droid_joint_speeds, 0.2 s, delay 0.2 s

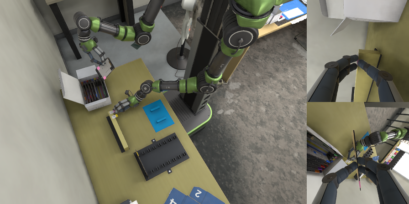R joints 16 19 108 21 -113 -135, 520 -218 1056, -20 70 -69, -67 41 62, 0, tips 0 -8 144, 12 6 146, -12 6 146. L joints -40 -1 78 -44 -45 63, 577 -10 861, 100 0 -2, -2 1 -100, 0, tips 0 8 146, 12 -7 147, -12 -8 147. Torso joints 682. Base. Camera 673 537 1963, -25 -38 -89, -84 55 0

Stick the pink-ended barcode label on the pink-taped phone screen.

[-0.06, 0.00, 0.01, -0.02, 0.01, 0.05, 1.00, 0.000, 0.000, 0.000, 0.000, 0.000, 0.000, 0.000, 0.000, 0.000, -0.04, -0.26, 0.47, 0.09, -0.15, -0.04, 0.89, 0.000, 0.015, -0.001, 0.000, -0.011, 0.000, 0.000, -0.014, -0.002, 0.000, 0.000, 0.000, 0.00]
